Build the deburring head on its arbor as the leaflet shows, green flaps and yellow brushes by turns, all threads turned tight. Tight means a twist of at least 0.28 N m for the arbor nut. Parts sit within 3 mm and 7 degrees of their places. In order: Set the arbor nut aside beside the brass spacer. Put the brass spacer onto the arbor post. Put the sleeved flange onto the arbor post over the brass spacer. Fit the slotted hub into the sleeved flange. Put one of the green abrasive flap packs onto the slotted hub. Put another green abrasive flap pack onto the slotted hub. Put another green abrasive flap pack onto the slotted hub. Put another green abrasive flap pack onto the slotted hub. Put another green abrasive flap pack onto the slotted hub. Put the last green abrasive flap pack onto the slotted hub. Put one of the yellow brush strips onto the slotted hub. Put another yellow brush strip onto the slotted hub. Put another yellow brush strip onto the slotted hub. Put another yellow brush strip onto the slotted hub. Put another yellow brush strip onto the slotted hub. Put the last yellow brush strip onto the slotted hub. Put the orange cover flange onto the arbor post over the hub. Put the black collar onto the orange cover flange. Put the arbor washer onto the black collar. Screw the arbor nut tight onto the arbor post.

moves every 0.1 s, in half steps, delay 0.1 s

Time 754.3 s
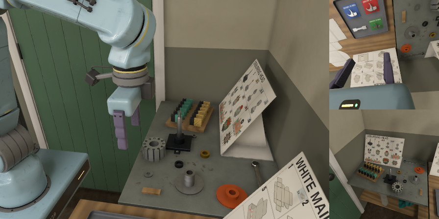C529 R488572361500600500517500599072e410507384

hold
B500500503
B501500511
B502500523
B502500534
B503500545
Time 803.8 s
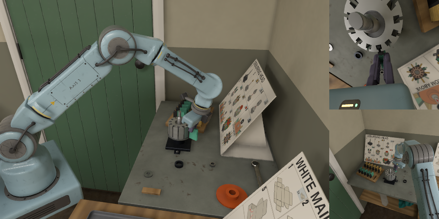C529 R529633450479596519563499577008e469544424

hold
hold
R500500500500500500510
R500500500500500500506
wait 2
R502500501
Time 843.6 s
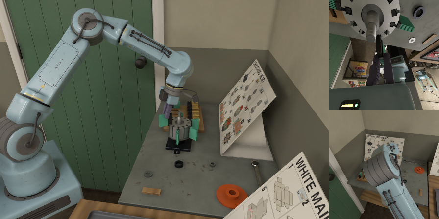C529 R503621452474596491535500406009e441537458

R500506500
hold
hold
hold
R498506499
R500516500
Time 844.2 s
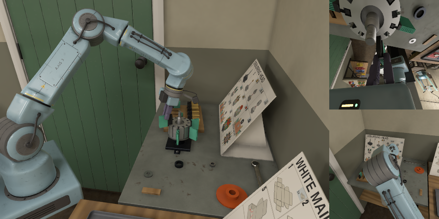C529 R503622452474596491535501406009e441538458

R500530500
R500542500
R500542500
R500534500
R498520499
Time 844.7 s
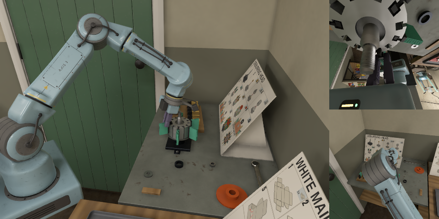C529 R503631452474596491535500406009e443542461

R498510499
hold
R500502500
hold
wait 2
R500500500500500500510
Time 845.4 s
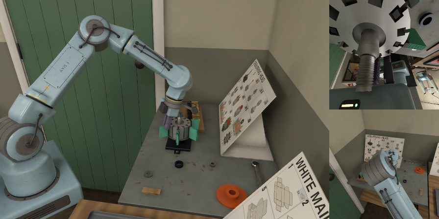C529 R503633452474596491535501406009e444543462

R500500500500500500506
hold
hold
R498500499
R501498496
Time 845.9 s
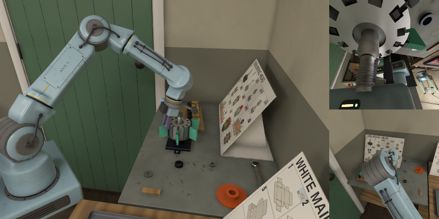C529 R503633452474596491535501406015e444543462

R501494496
R502488497
R502474501498498499500
R502454504498496499500
R501450516501484498500
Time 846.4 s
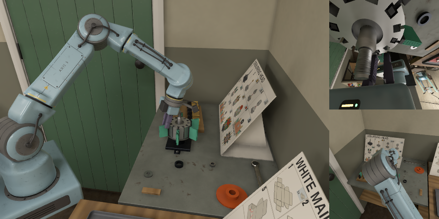C529 R503630451474596490536500407015e443542461

R504462534502466497500
R509484554502448497500
R514502571504432495500
R515514579504422495500
R514516584505418496500
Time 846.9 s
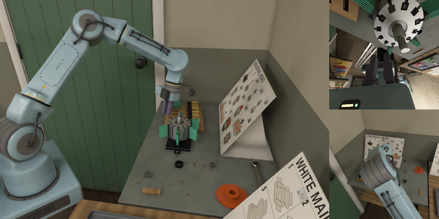C529 R505623462482597484567501426015e439539461

R513516585507418498500
R513516585508416496500
R513518585507418498503
R513518585508418499503
R514518587509418502500
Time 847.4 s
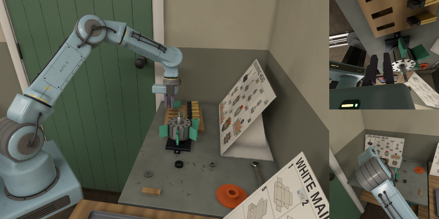C529 R508627485499599483600500495016e439543465

R511516587509418502500
R511516587506420502500
R510516586506420502500
R511518587506418505500
R510516586505416506500
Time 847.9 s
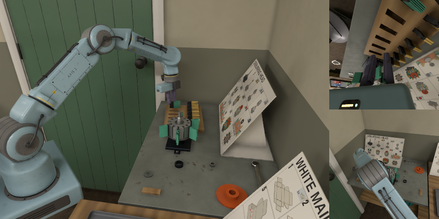C529 R512631508507600493576500565018e445551468

R511518581505422506500
R509520577504426505500
R507520560502442504500
R502520540502462504500
R503516520502480501500
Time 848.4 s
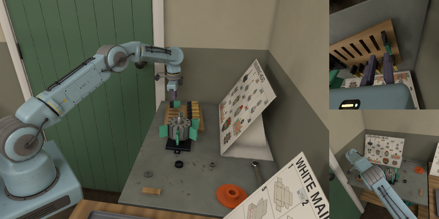C529 R514636529504600500517499599018e454570473

R501512508500492500500
R500506503500498500500
hold
hold
hold
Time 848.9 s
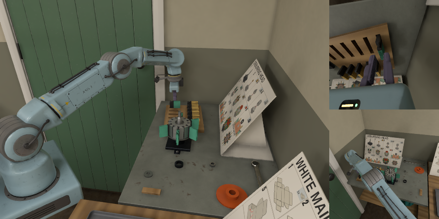C529 R515639532503600501507499600018e456575474

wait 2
R500504500
R498510499
R498520499
R500524497
R500526497
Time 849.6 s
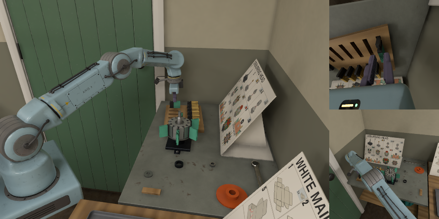C529 R514642532503600501508499600018e456575474

R500520497
R501512498
R501506498
hold
hold
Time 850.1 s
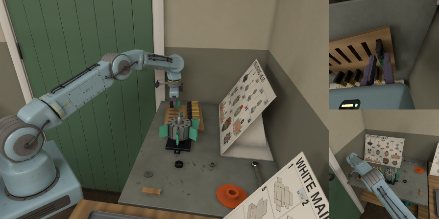C529 R514645531503600501508499600018e456576474

R499500502500500500482
hold
hold
hold
hold
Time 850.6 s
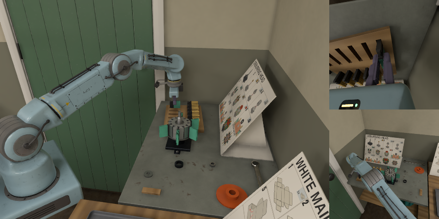C529 R514645531503600501508499600009e456576475

hold
hold
R500500500
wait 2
R500492500
R500482497500496500500
R500466487500486500500
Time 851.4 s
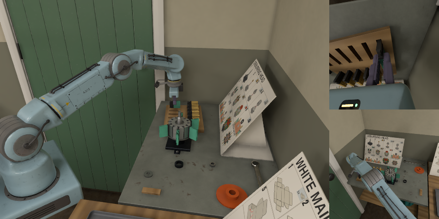C529 R514645531503600501508499600009e456576474

R498456473500472500500
R495454454500450500500
R492460436500430500500
R491466423500418500500
R489470419500412500500e508420423
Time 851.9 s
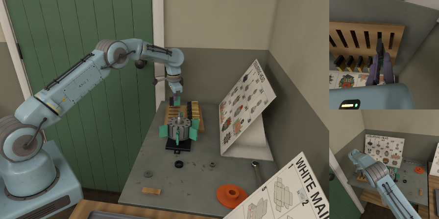C529 R513635522503600502471498596009e455560466

R491472420500410500500e511432420
R489470419500410500500e508438420
R489470419498410499500
R489472419498410499500
R491472417499410502500
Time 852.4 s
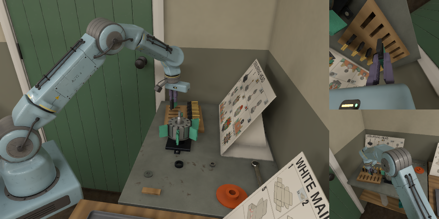C529 R510626500502600505410499543009e456541445

R491470417499410502500
R491472420500410500500
R489472419500412500500
R492478421500416500500
R492484428499422502500
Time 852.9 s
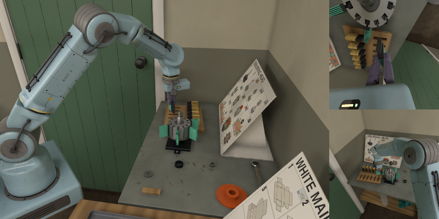C529 R507619478499600505408501461009e456530425

R493500447499442502500
R496514466500462500500
R499516484500482500500
R499510494
R500506500
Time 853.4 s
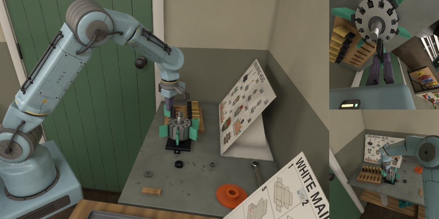C529 R506619465498600504436501423009e455527415

R502502501500500500500
hold
R500500500
hold
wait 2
R496500502
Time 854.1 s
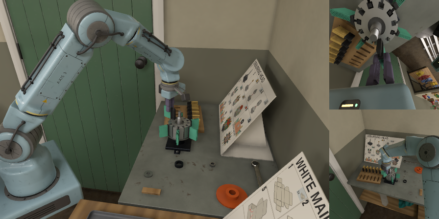C529 R506620465497600504436501423009e456528415

R494500505
R492502507
R491504505
R492508504
R496510502
